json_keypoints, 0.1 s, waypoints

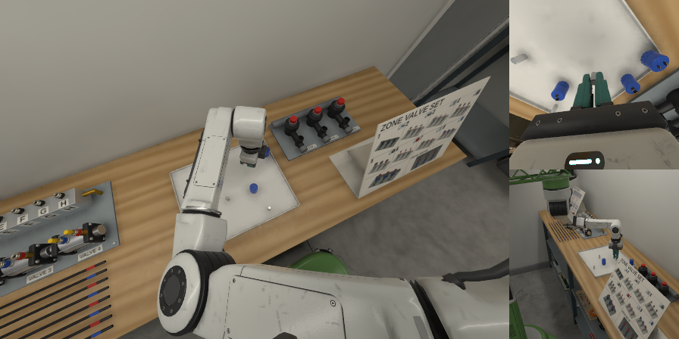R 722 58 70, 1 0 -100, 74 -67 0, 11. Base. Head -28 68. Camera 492 168 630, 33 -18 -93, -47 -88 0
{"arm": {"points": [721.5, 57.2, 189.7, 710.8, 67.9, 69.6, 733.5, 47.3, 69.7]}, "base": [0.0, 0.0, 0.000], "head": [-0.490, 1.187]}

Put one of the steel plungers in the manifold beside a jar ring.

{"arm": {"points": [721.6, 57.4, 226.0, 714.6, 64.4, 106.0, 729.4, 50.9, 106.0]}, "base": [0.0, 0.1, 0.000], "head": [-0.490, 1.185]}
